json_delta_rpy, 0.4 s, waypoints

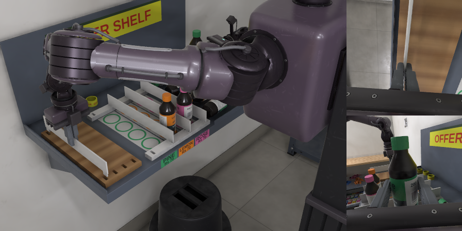R 502 -150 171, 26 97 -1, 97 -26 0, 48. L 527 358 65, 0 0 -100, 0 -100 0, 3. Base. Camera -314 784 743, 59 -58 -56, -71 -70 -2

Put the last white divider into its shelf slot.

{"right": {"position": {"x": 0.2, "y": -1.5, "z": 0.1}, "rotation": {"roll": 0.2, "pitch": 0.0, "yaw": 0.0}, "grip": 0.37}, "left": {"position": {"x": -12.1, "y": -154.7, "z": 34.2}, "rotation": {"roll": 0.1, "pitch": 0.1, "yaw": 0.0}, "grip": 0.00}, "base": {"forward": 0.1, "left": -0.2, "turn_left": 0.0}}
